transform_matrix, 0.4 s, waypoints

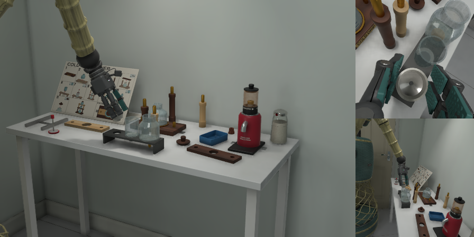R 688 -114 136, 38 -31 -87, -63 -78 0, 47. Camera 123 -1739 631, 43 85 -30, 89 -45 0
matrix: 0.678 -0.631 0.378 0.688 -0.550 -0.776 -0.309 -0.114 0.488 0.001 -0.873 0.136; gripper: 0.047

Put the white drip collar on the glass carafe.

matrix: 0.780 -0.447 0.437 0.740 -0.390 -0.894 -0.219 -0.091 0.489 0.001 -0.872 0.211; gripper: 0.046
